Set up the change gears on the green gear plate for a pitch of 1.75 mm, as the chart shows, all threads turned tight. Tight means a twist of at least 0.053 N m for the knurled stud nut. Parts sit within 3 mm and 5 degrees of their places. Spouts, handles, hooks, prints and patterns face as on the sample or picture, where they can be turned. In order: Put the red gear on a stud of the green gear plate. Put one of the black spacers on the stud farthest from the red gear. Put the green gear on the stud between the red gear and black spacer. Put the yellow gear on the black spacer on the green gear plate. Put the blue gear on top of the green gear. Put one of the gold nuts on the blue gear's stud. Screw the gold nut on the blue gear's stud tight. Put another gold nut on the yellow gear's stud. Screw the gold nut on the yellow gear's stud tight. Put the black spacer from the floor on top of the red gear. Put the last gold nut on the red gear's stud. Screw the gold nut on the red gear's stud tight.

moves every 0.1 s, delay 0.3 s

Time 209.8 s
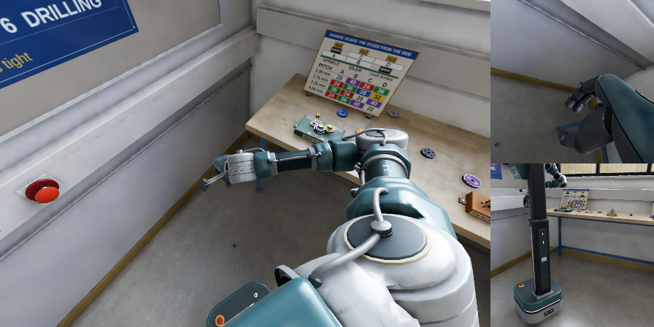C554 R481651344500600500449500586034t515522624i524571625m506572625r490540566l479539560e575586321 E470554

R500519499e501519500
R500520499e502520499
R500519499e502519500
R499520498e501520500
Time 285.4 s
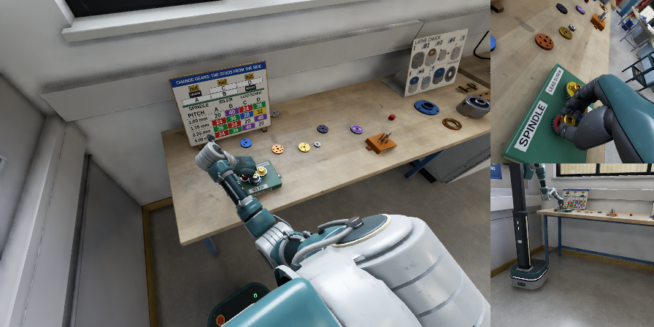C554 R500665358508600504597492524010t518530624i524554625m506557625r490543556l478542551e521632280 E470554

R496498494499547499500e454453533
R496498494499547500500e470453538
R495498495499545500500e484457540
R495498496499541500500e494464537
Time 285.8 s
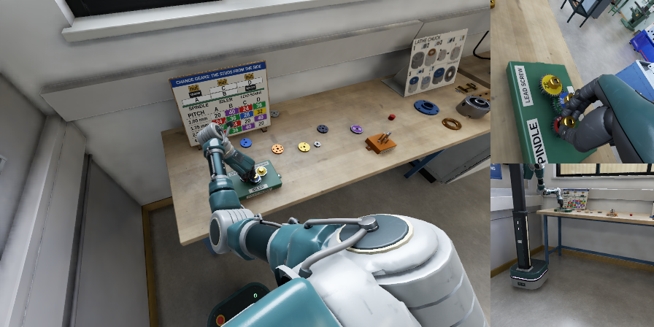C554 R501666358508600497588492454011t517528624i523553624m507556625r490543556l478542551e492618287 E470554

R495497496499529501500t495519494i498494497m498488493e500476526
R495497496499514501500e502488513
hold
hold
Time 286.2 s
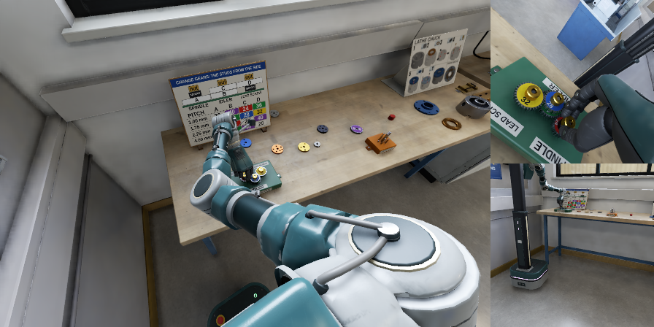C554 R501666357504600493545492411011t516528624i523552624m508556625r490543556l478542551e483601302 E470554

Rt497513496i499496498m498490495
R495496497t499504499i500499500m499497499
R495495497t500499500i500501500m500501500
R495494498500497500500t499499500i500501500m501501500
